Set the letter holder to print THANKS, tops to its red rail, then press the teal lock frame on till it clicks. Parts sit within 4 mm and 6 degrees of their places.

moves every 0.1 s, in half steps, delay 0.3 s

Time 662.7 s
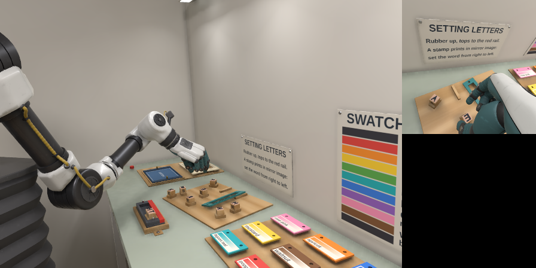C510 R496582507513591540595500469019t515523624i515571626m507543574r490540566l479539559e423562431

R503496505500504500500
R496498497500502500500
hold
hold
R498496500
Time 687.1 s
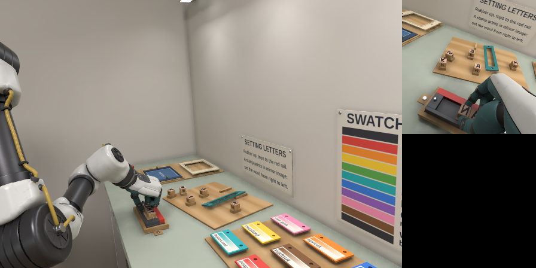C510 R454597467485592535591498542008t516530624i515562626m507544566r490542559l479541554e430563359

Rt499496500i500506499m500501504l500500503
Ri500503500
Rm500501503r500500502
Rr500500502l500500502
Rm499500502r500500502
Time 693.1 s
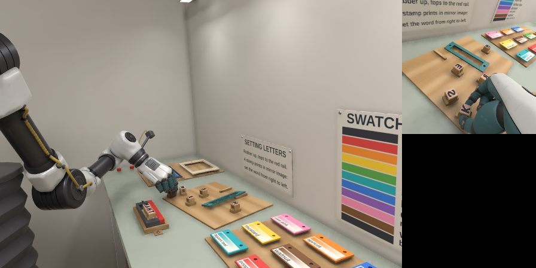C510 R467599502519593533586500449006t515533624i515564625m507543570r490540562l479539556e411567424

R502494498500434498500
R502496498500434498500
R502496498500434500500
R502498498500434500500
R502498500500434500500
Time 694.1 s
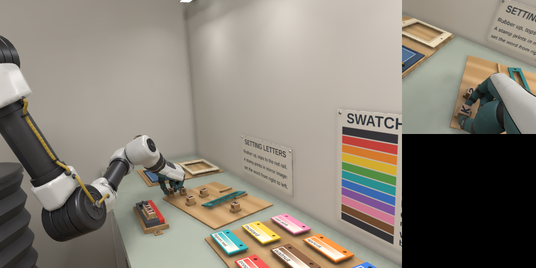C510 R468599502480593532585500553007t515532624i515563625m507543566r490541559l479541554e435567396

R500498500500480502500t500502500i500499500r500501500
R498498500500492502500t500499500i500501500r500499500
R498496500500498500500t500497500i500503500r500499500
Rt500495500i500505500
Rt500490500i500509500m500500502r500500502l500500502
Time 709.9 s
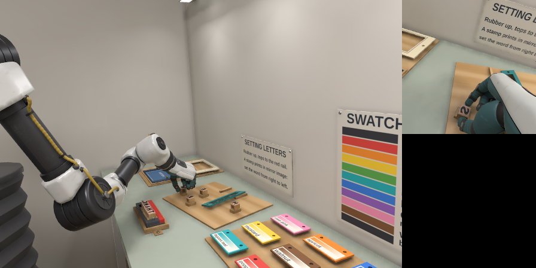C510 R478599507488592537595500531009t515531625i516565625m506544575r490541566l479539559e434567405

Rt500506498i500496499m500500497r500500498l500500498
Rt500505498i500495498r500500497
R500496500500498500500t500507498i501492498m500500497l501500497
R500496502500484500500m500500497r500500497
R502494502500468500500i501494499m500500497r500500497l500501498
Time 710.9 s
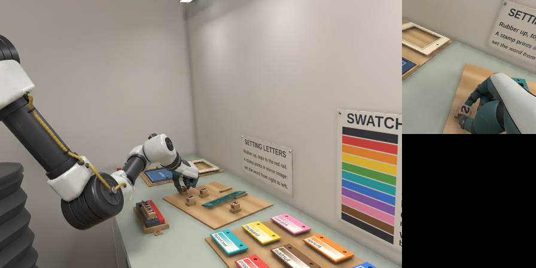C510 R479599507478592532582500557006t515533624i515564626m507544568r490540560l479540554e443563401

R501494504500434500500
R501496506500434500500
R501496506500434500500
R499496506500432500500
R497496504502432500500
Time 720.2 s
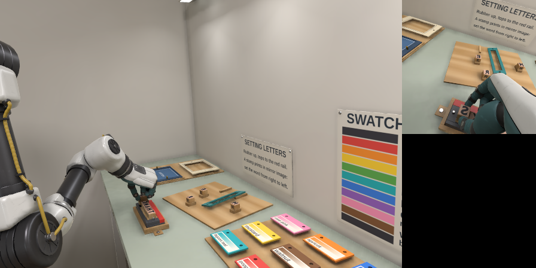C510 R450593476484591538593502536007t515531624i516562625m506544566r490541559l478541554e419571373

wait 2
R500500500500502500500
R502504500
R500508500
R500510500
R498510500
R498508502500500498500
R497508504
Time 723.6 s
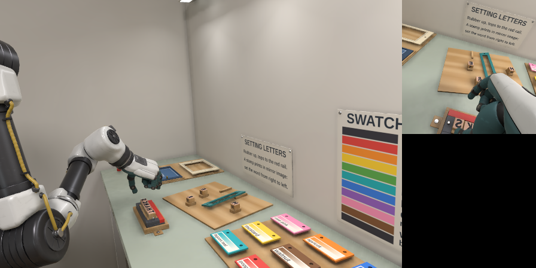C510 R456583477492592539598499522037t515511624i515583625m506544574r490540566l479539560e422571380

R582498517497562490500
R582498517497562490500
R584498518498562488500
R584498520498562488500
R580498519497560490500
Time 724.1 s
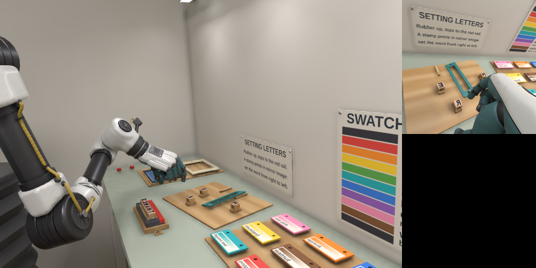C510 R477582481518592535596491472037t515511624i515583625m506544574r490540566l479539560e426570399

R580498519497560490500
R569496515497552492500
R551496511499540494500
R529496506499524496500
hold
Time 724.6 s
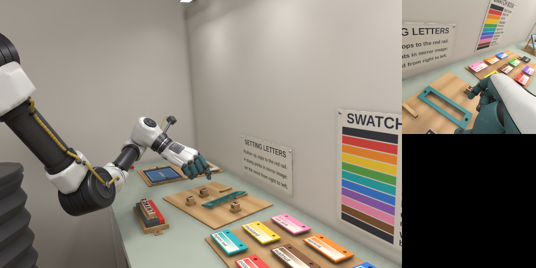C510 R497582485540590518570483430037t515511624i515583625m506544574r490540566l479539560e432562421

R500496498
hold
hold
hold
hold
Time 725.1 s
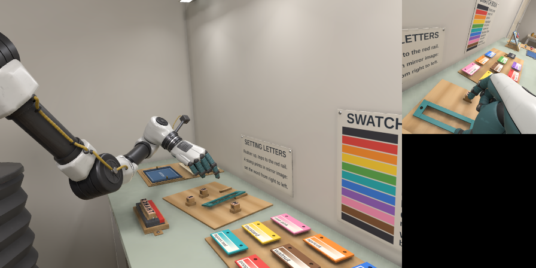C510 R502582486543589513562482423037t515511624i515583625m506544574r490540566l479539560e434559427

R498496498
R501496496
hold
hold
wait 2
Rt500497501i499504501
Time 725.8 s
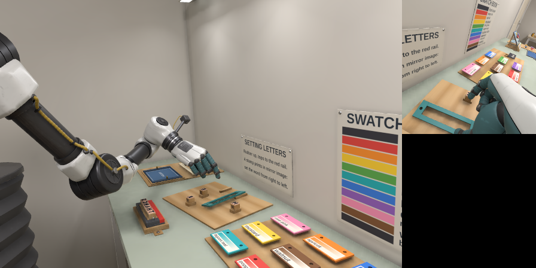C510 R502582486543589513562481424037t515511624i515583626m506544574r490540566l479539560e434559427

Rt500490501i499511501
Rt500483500i500518499
Rt501481498i501517497
hold
Ri500505499
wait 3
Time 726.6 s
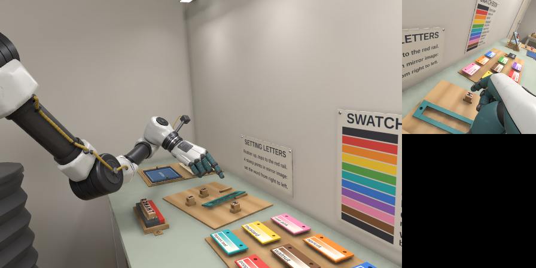C510 R502582486543589513562481424070t515489623i515604624m506544574r490540566l479539560e434559427

Rt500515501i500484500
Rt500516499
Rt499514496i500486495
Rt500510490i501488484
Rt500510486i500495493
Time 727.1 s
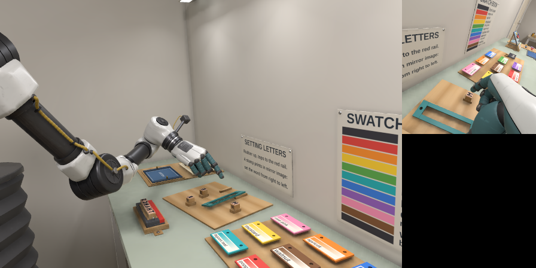C510 R502582486543589513562482424052t516500624i515592625m506544574r490540566l479539560e434559427

Rt500506491i500497493
Rt500502497i500499498
Rt500502501i501494496m500500498r500500498l500501498
Rt500501498i500500501m500500501r499500500l500501500
Rt500504497i500498501m500500499r500500499l500500499
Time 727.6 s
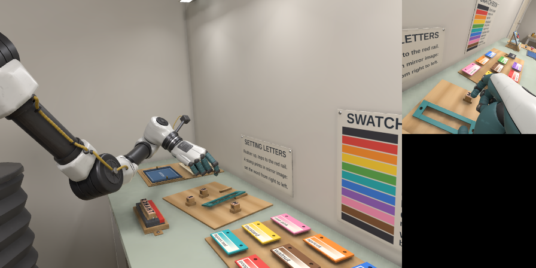C510 R502582486543589513562482424034t515513611i515581612m506544574r490540566l479539560e434559427

Rt500503498m500500497r500500497l500500498
hold
Rt500498499i500502498m500500502r500500502l500500502
Rt500500499i500501500m500500502r500500502l500500502
Rt500501499i500499500m500500499r500500499l501500499
R500498498t500499500i500500498m500500501r500500501l501500501
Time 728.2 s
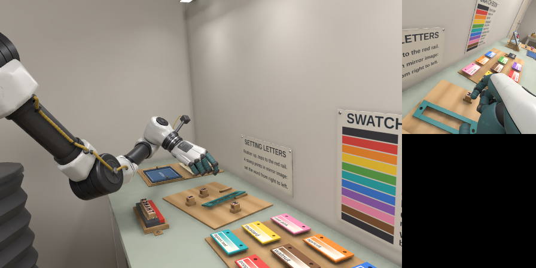C510 R502582486543589513562481424029t515517609i516577612m506544571r490540562l478539557e434559427

R514514504500502500500t500498500i500501497
R531532510500502502500l500500502
R546546514497502504500
R554552515497502506500
R548554515
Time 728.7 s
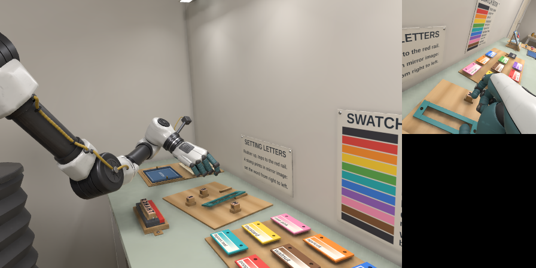C510 R505586486543590512561482423031t515515608i516579609m506543574r490540566l479539560e435558428

R537552513500500502500
R519548509
R507542505
R500536502500500500500
R498530500
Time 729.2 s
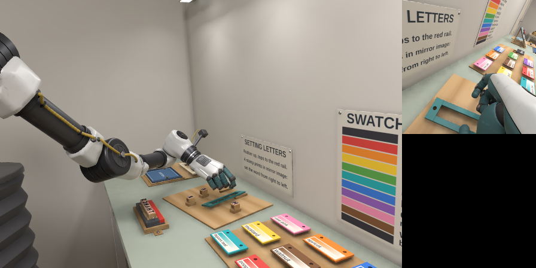C510 R515599490540591510561482423032t515515608i516579609m506543574r490540566l479539560e437551437

R498518500
hold
hold
Rt500498501
hold
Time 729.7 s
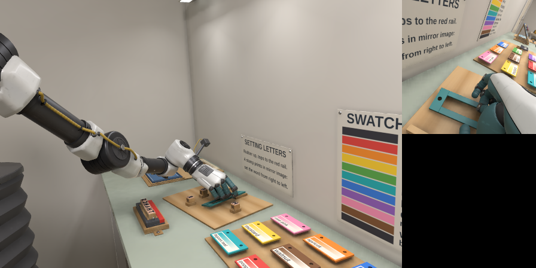C510 R516605491540591511561482423031t515516607i516579609m506543574r490540566l479539560e436548441

R499502496502500502500
R499502496505500505500
R499502496505500505500t501497502
hold
hold
hold
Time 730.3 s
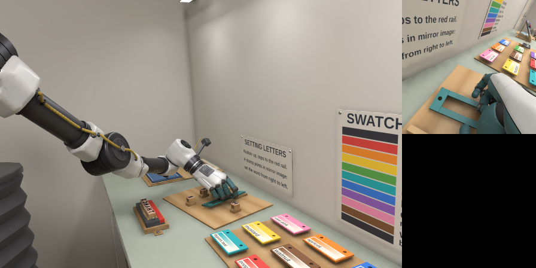C510 R516605491538592514562486422031t515515608i516579609m506543574r490540566l479539560e437549439

Rt501504499i500495499
Rt501504498i501495499
hold
Rt501504499i501495499
Rt501505500i501495500
Ri500498500
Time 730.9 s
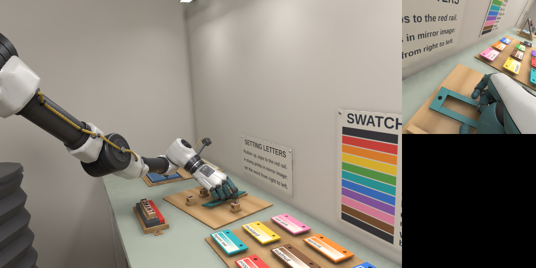C510 R516606491537592514562487423027t516518607i516575608m506543574r490540566l479539560e437549439

Rt500502500l500500499
Rt499503499i500496498m500500497r500500497l500500497
R496494497t499502499i500497498
R496486497t499501499i500498499m500500497r500500497l501500497
R496478497m500500497r500501498l501501498
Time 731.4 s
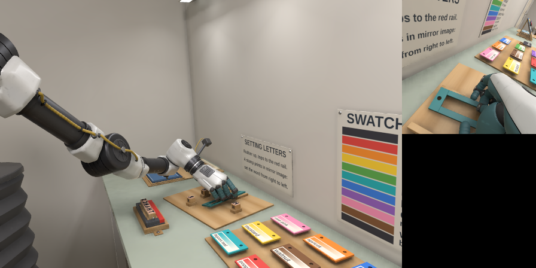C510 R516606491537592514562486422024t517519607i517573608m506543574r490540566l479539559e437549439

R498472498r500501498l500501498
R498470498
R498464498
R498468498
R498480498
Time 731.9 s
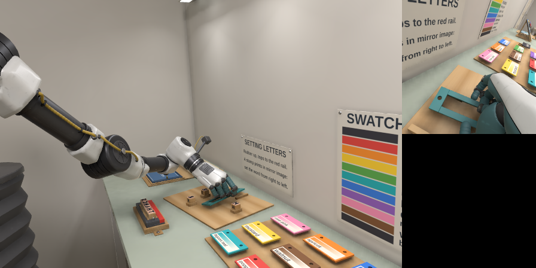C510 R516603491537592514562486422024t516519606i517573607m506544569r490541561l479540555e437550437

hold
hold
R498464500
R494434497
R485410492502492502500
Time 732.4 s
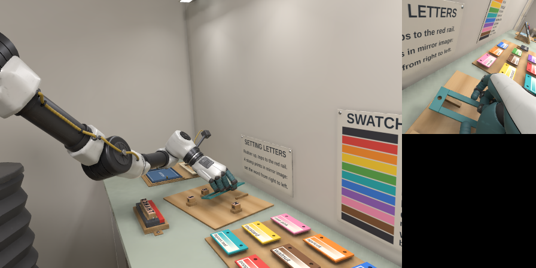C510 R516599490537592514562486422024t516519606i517573607m506544569r490541561l478540555e438551436

R468416486501482504500
R447440477501468506500
R427472470501458508500m500500499
R414492464501450508500t500502499i501497499r500500499
R402494460501442510500t500503499i501496499m500501498r499501498l500500499
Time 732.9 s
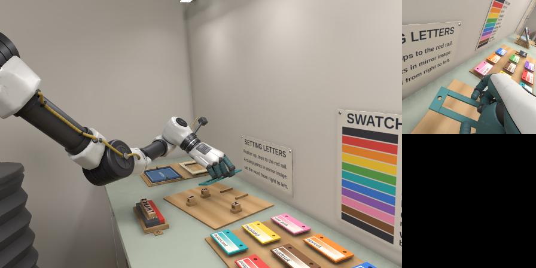C510 R512583489535592517567488427024t516519606i517573607m506544569r490541561l478540555e440555427

R393494459500436512500m500501498l500501498
R389494459502434512500m500501498r500501498
R389496459502434512500m500500498
R387498458502432514500r500500499
R388498461502432514500
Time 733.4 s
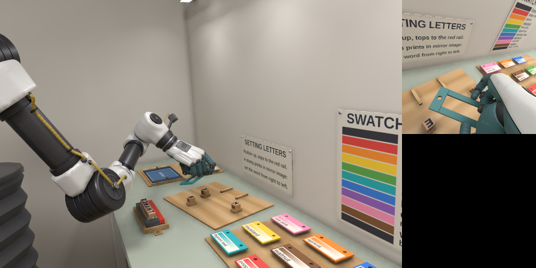C510 R489582481516594529593495464024t516520606i517573607m506544566r490542559l478541553e439565399

R392496463502434514500
R401498468502442512500
R420498477503454510500
R445498487501470506500
R472498496499484504500
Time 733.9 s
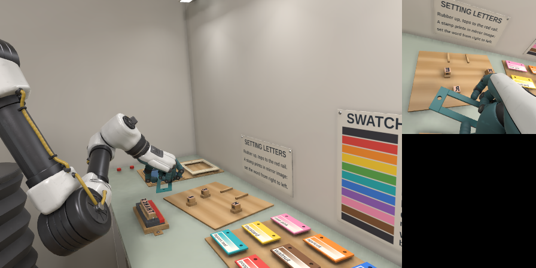C510 R463582471489594532598505518024t516520606i517573607m507544565r490542558l478541553e441563373

Rt500502499i500497500
Rt500501499m500500501r500500501
Rm500500502l501499501
R498498502r500500502
Rm500500502l501499501
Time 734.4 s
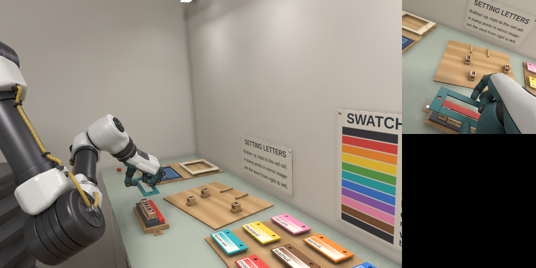C510 R453582468480593530593509536024t516520606i517573608m507544565r490542558l478541553e442561368

R498502502503500496500
R495512505504500488500
R493526505505500480500
R489534507505500475500
R489538507506500471500
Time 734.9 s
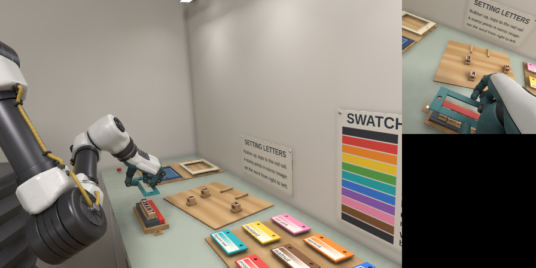C510 R454582468481593530593507536024t516520606i517573608m506544567r490542560l479540554e438562367

R491538507506500471500
R493538505505500475500
R495538503504500484500
R496532501501500492500
R498522502
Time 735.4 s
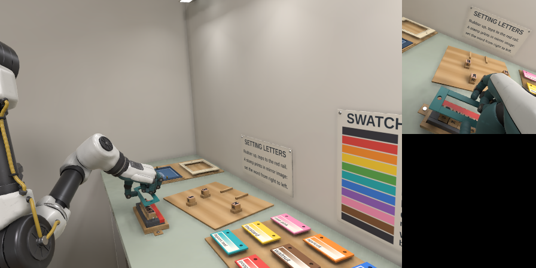C510 R453591469501594535592486536024t516520606i517573608m506544568r490542560l479540554e413570367

R498510500
R500502498
R501500496502500500500
R500502498508500503500
R500502500510500503500
